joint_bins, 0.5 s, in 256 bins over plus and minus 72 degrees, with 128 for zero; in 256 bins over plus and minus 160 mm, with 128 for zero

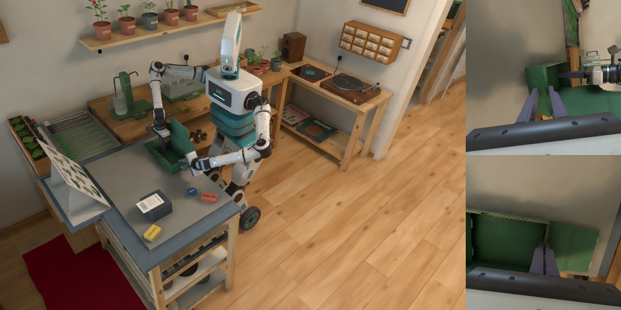R joints 106 25 -127 95 -76 60 63, 472 -140 29, 1 -1 -100, -2 -100 1, 2. L joints 76 49 -97 88 -39 48 6, 480 77 69, -2 -83 -55, -1 -55 83, 28. Torso joints 338. Base. Camera 1266 1283 1307, -54 -55 -63, -74 67 5

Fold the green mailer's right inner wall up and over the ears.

129 128 128 128 128 128 128 0 132 129 125 130 130 128 128 49 126 128 128 128
